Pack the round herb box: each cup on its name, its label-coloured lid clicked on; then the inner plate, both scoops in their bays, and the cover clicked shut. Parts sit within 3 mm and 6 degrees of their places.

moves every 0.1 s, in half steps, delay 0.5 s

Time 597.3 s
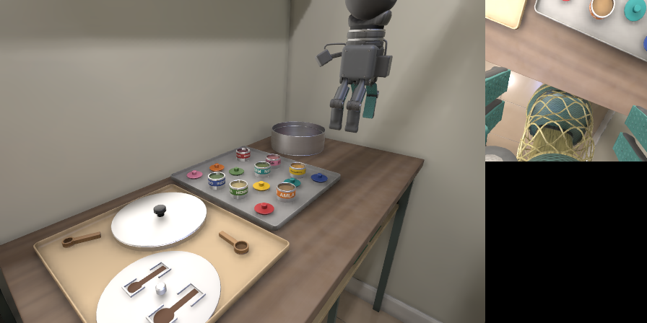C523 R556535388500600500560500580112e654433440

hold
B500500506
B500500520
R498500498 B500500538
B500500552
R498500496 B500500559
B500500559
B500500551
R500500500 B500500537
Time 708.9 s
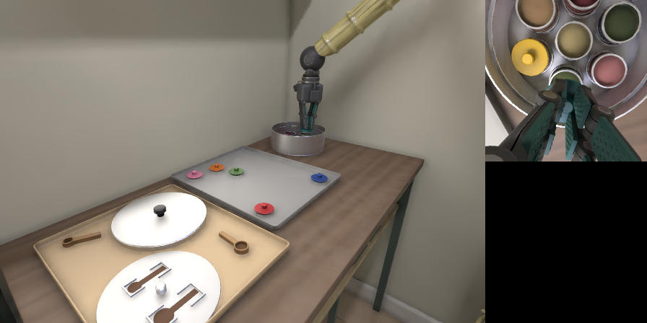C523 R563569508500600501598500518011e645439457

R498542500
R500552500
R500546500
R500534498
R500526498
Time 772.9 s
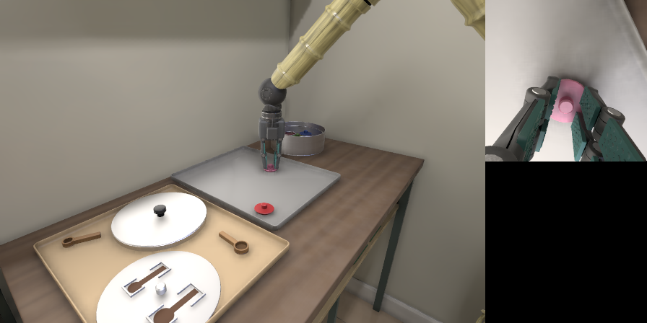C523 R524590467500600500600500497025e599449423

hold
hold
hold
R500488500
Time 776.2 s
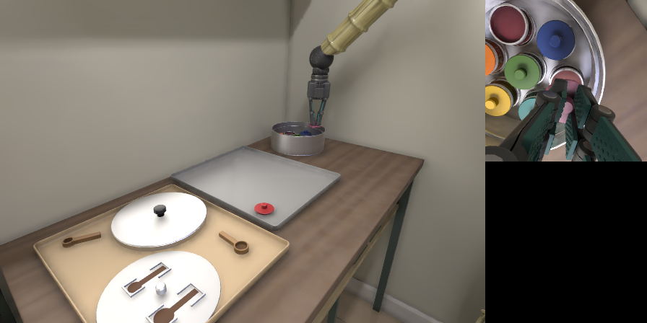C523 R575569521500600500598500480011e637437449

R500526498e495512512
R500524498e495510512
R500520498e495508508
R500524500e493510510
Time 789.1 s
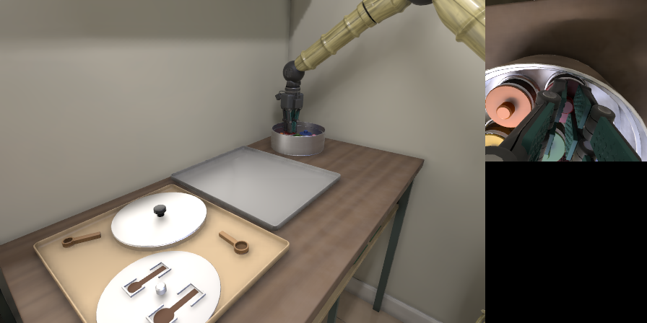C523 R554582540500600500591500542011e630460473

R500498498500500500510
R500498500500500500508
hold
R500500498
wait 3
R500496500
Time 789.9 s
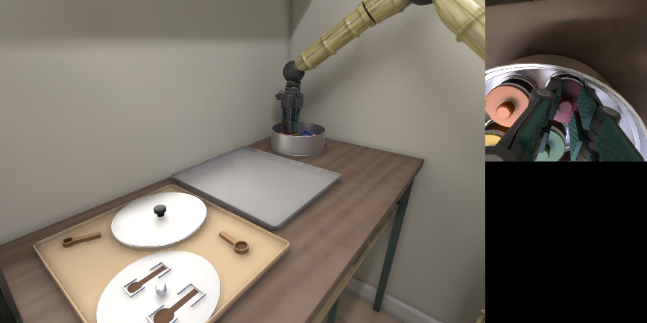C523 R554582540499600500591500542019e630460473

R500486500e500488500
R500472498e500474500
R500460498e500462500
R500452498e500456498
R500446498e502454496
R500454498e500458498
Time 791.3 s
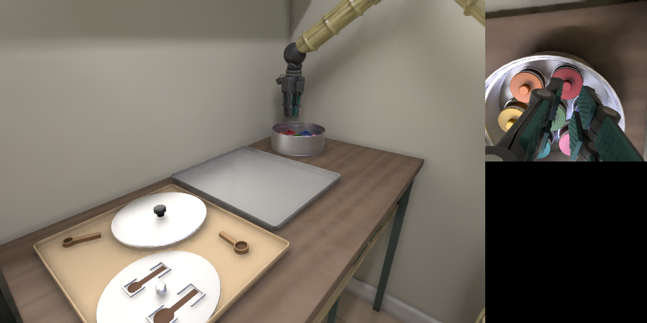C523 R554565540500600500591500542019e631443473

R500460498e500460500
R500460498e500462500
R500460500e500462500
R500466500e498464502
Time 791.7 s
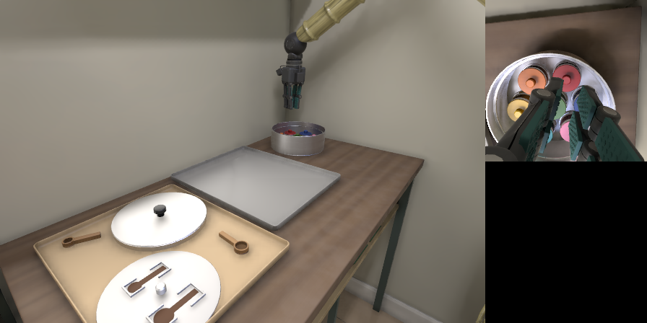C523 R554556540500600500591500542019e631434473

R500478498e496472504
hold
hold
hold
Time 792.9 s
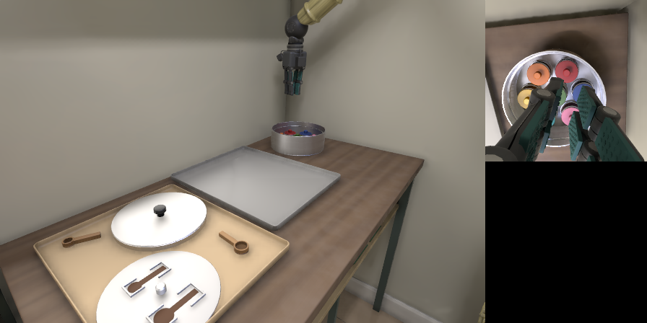C523 R554542540500600500591500542019e630420473

R461508401500508500500
R459508401500510498500e464482447
R459508401500510498500e464484447
R461508403500508500500e464486445
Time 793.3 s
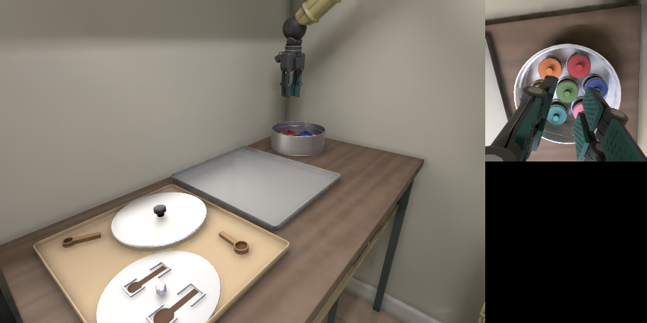C523 R550544531499600500592501540030e627417468

R463508401498508500500
R461508401498510500500
R459510401500510500500
R461510403500508500500
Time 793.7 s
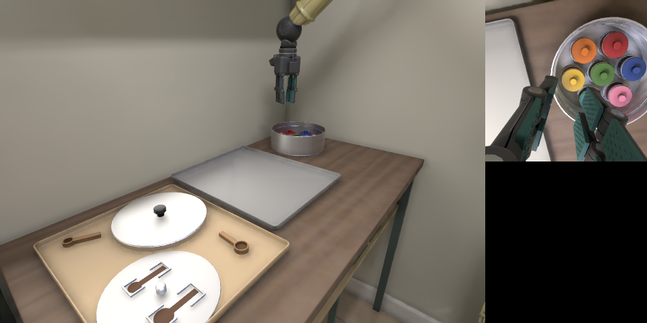C523 R541545510500600500594500534030e618413457

R461508401498508500500
R461508401498508500500
R461508403500510500500
R461508403500510500500e470502442
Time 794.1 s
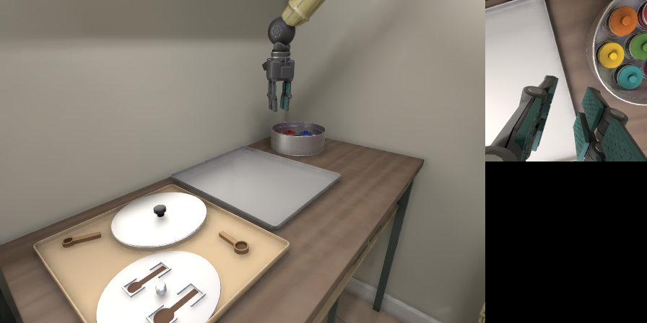C523 R532547489500600500596500527030e610410444

R461508403500508500500
R463510403498508502500
R461512401498508502500
R461512401500508500500
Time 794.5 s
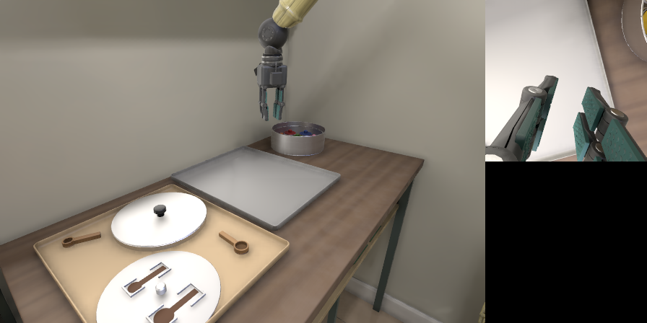C523 R523549468500600500598500520030e601409429

R461512403500510500500
R461512403498510500500
R462514409498508500500
R466514413500508500500
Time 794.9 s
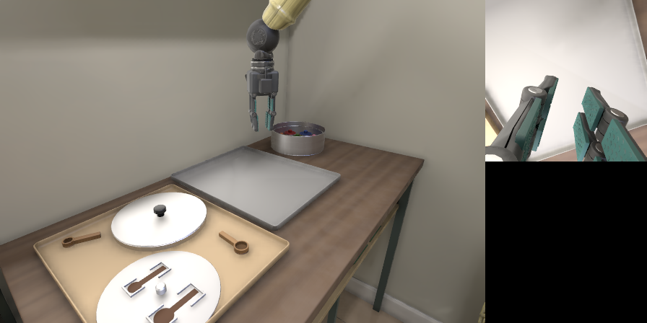C523 R514551447500600500599500514030e594410416

R471514426500506500500e483518463
R478514442500504500500e488514495
R486514465498504500500e490510505
R491510481e492508501
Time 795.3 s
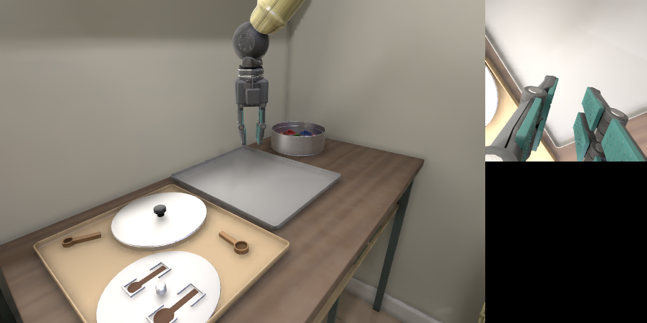C523 R505554426500600500600500506030e588413400

R495506490e498504500
Re500502500
hold
hold
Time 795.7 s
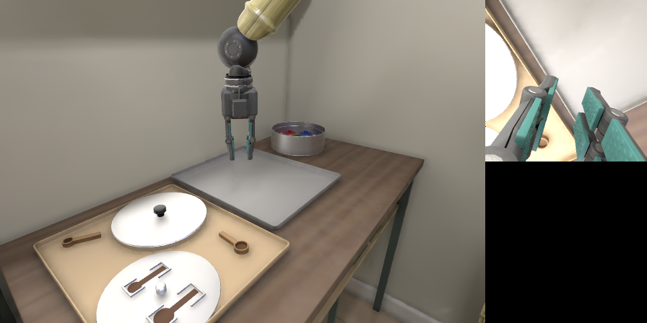C523 R498557410501600501600499502030e583417392

hold
B500500501
B502500510
B506500526
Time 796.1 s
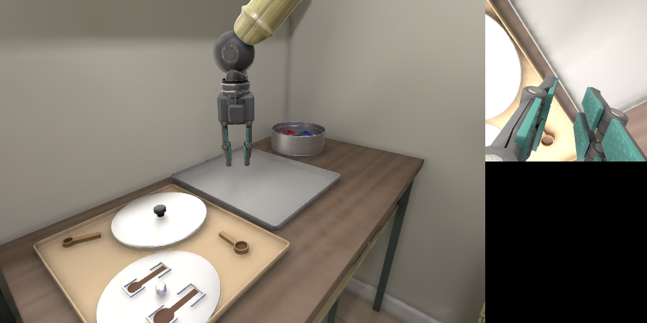C523 R497559407501600500600499501030e582419392

R496500496 B510500542
R494502494502500500500 B512501554
B514501562
B514501563
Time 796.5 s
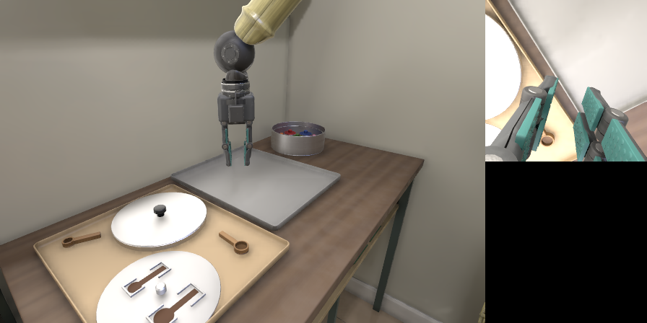C523 R497559407501600500600499501030e582419392

B513501557
R502500500 B511501547
B507500531
R502498502 B503500514
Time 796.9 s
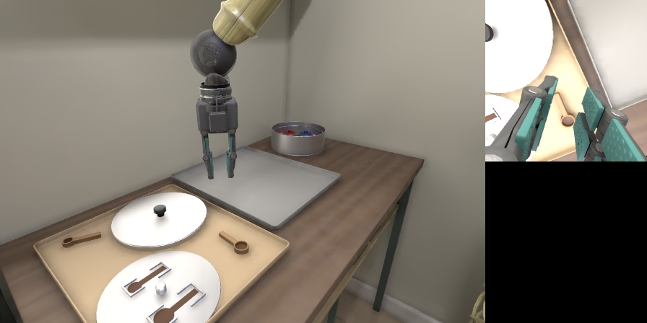C523 R485559387500600500599500513030e572419381

R504496506
hold
hold
hold
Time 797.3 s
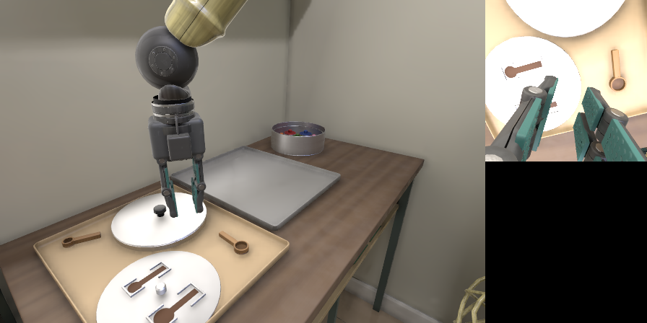C523 R473559354500600501596500529030e559419363

hold
hold
hold
hold
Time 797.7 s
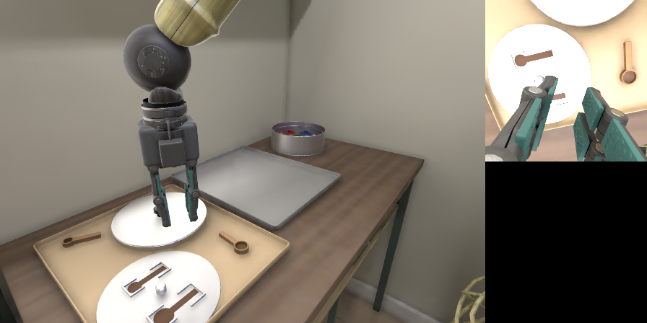C523 R472559350500600500595500532030e558418361

R498508496
R494520494
R487542487e474532500
R479560482e461546513
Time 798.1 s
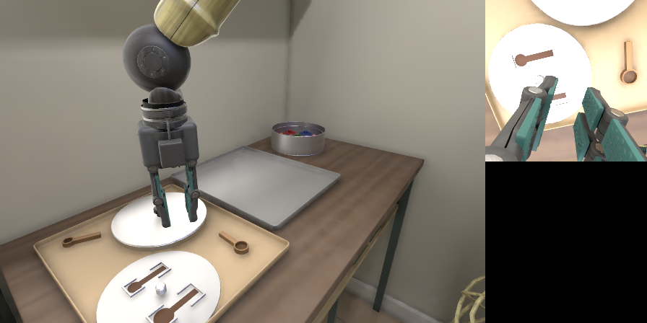C523 R472559350500600500595500532030e558418361

R475574478500502500500e455558507
R474576476e456562493
R478568476e465556486
R483554481e475546486
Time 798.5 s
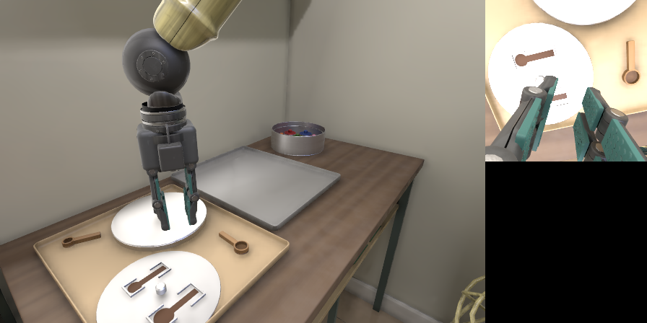C523 R471561350500600500595500531030e557420361

R489538487e485532491
R492522493e490518495
Re496506498
R500502498
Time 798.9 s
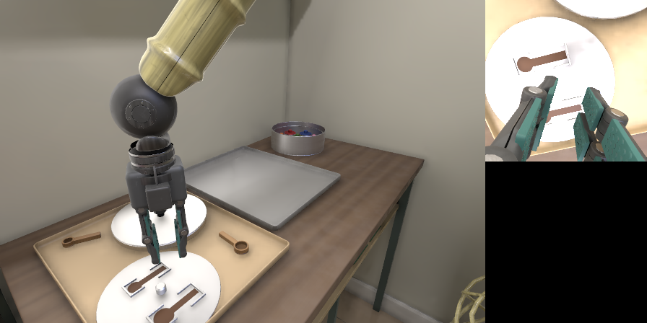C523 R466576346501600501595499531030e547432361

hold
hold
hold
hold
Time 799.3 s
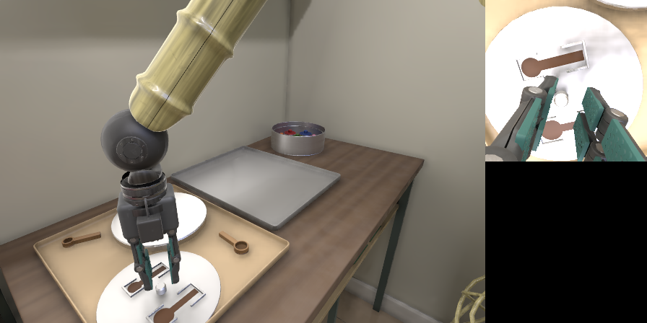C523 R463585343500600501595499531030e543440359

hold
R500500502
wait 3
R500504496
R498510494e493508510
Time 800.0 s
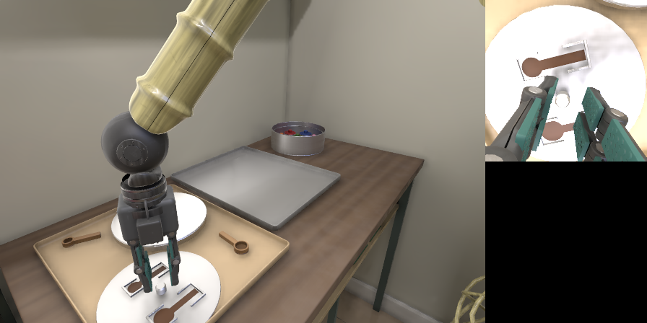C523 R463585342500600501595500531030e543440359

R496518494e489514515
R496520494e489516511
R500518494498500500500
R500512498
R500506500
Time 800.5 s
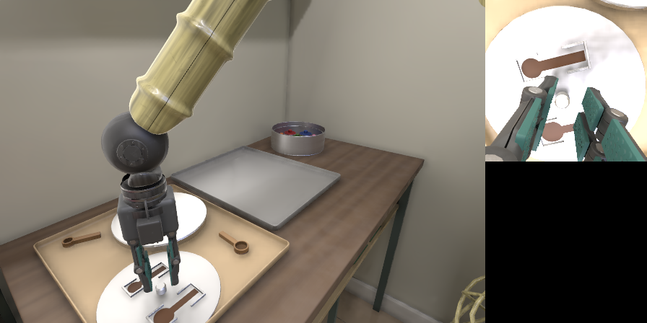C523 R463586342500600501595500531030e543440359

hold
R500500500500500500470
hold
hold
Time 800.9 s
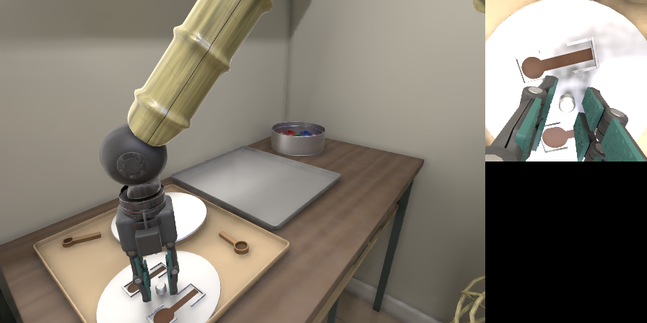C523 R462590341500600500595500531030e541444361

hold
hold
hold
R500488500
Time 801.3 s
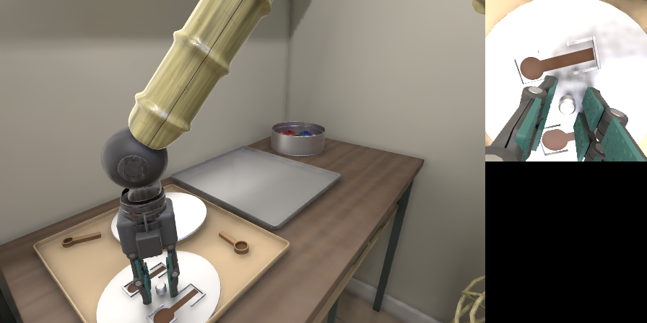C523 R462590341500600500595500531030e540444362

R500472500
R502446502
R509430513
R523438544
R539458575
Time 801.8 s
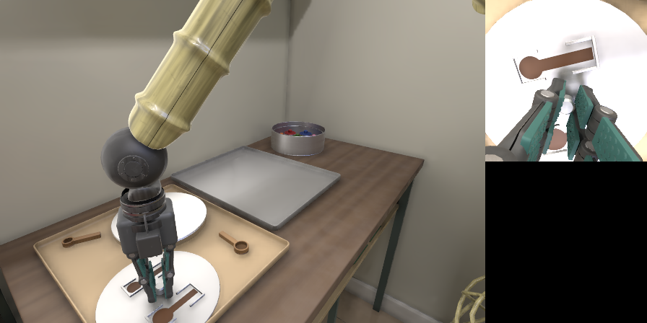C523 R462590341500600500595500531014e540444362

R548474594
R551480598
R551484596502502500500e524458562
R550486594
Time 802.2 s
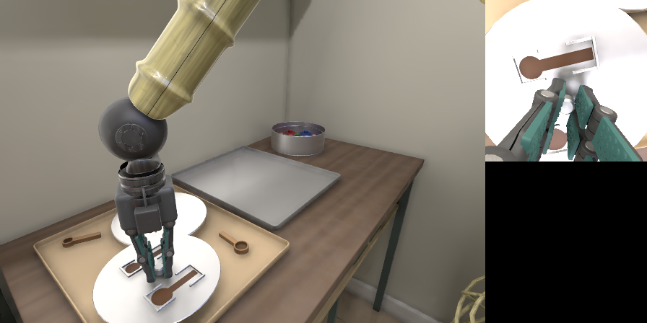C523 R463579343500600500595500531014e544437363

R549488596
R549488598
R551490598
R551490598
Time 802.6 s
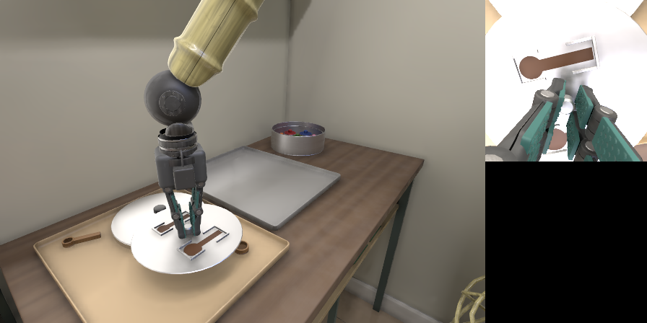C523 R474574363500600499595500530014e550425375

R551492596
R549492596e527480570
R549494596
R549492596
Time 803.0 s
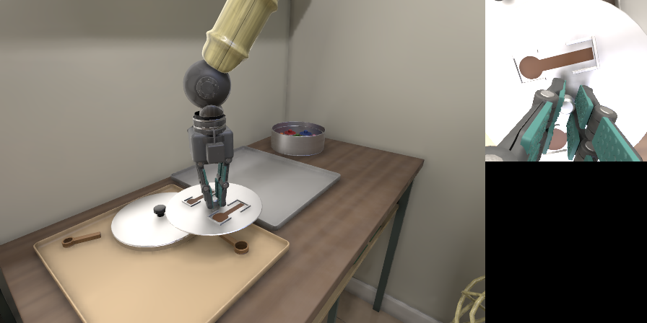C523 R485571384499600500595501530014e555417388

R551492598
R551492598
R549494598
R551494596e537492567
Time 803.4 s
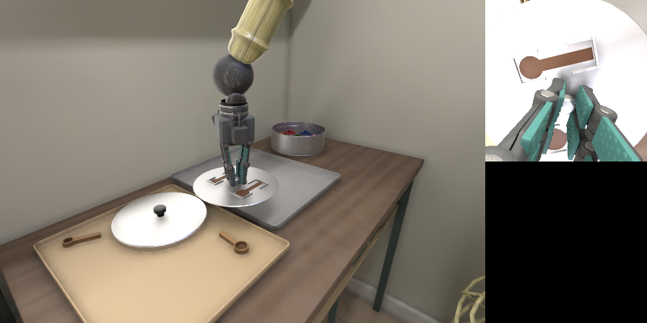C523 R497570405500600500595500530014e561412403

R549494596e541492567
R551494596e542494563
R551494596e544496561
R549494596e544498561
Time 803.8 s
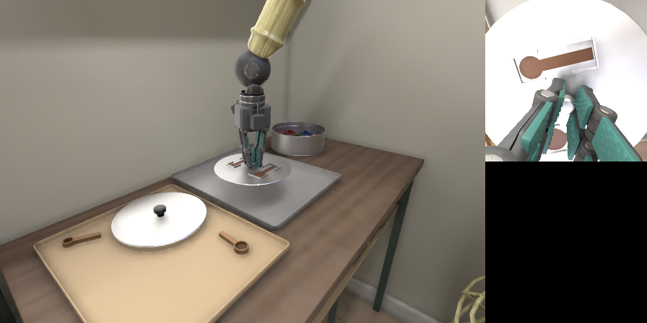C523 R508569426500600499595500530014e569409418

R549494596502502500500e546498559
R549494596
R551494598
R551494598
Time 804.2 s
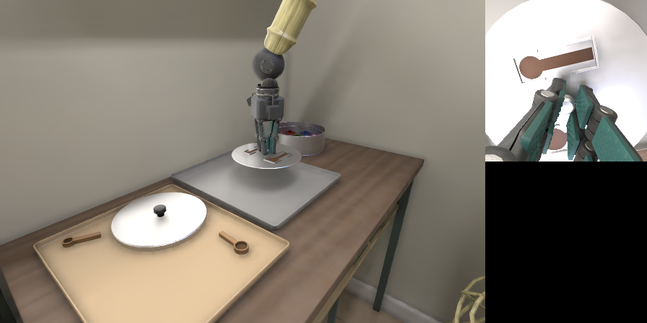C523 R520568447500600499595500530014e578407433

R549496598
R549496598e552510556
R550498594e552512554
R546498587e547514547
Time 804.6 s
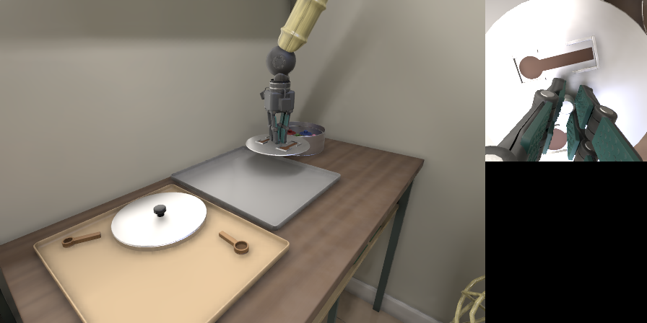C523 R531568468500600500596500529014e589407447

R539502575
R530502558
R521504540
R512504523
